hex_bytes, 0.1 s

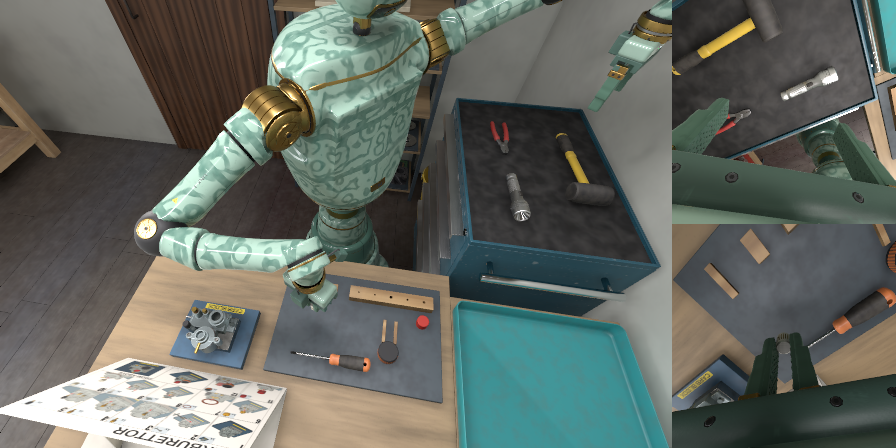R -54 716 304, 2 100 1, 81 -1 -59, 14. L 595 391 648, 0 100 0, -75 0 -66, 110. Base. Camera 867, 0 80 60, 100 0 0

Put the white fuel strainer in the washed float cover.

7477627E6800800800FF4800800800800800800000800800800
